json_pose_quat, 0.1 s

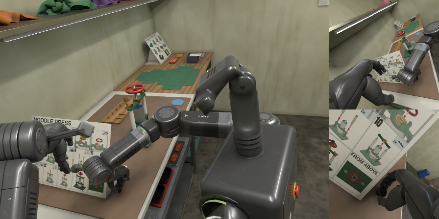R 525 48 42, 0 0 -100, 29 -96 0, 25, tips 16 27 124, 24 67 125, 7 66 125, -10 42 56, -22 42 51. L 441 236 384, 22 -20 -95, -71 64 -30, 66, tips 15 -6 124, 24 -87 125, 7 -88 125, -10 -41 66, -21 -39 60. Base. Camera -38 466 736, 50 -72 -48, -85 -52 -10
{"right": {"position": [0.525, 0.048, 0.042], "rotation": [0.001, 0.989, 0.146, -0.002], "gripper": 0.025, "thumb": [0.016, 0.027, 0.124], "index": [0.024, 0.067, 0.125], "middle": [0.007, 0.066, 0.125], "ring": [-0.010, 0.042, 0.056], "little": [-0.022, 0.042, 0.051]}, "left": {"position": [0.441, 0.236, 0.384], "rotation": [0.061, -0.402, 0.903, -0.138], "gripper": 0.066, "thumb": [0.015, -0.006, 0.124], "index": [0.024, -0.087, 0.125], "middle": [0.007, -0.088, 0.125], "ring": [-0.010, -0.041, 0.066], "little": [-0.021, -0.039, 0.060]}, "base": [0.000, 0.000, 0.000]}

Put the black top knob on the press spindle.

{"right": {"position": [0.513, 0.040, 0.066], "rotation": [0.001, 0.978, 0.208, -0.001], "gripper": 0.010, "thumb": [0.016, 0.040, 0.120], "index": [0.023, 0.061, 0.123], "middle": [0.006, 0.058, 0.122], "ring": [-0.010, 0.042, 0.057], "little": [-0.021, 0.042, 0.051]}, "left": {"position": [0.440, 0.236, 0.384], "rotation": [0.061, -0.402, 0.903, -0.137]}}
